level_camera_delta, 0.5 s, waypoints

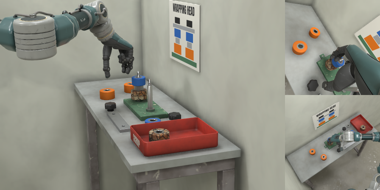R -93 332 1513, -1 100 -1, 68 1 73, 66, tips 15 6 125, 24 87 126, 7 87 126, -10 40 66, -21 39 60. Base. Camera 455, -1 26 96, 100 3 0

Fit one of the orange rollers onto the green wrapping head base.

R460539606500500500501t500499500i500500500m500500500r500500500l500500499
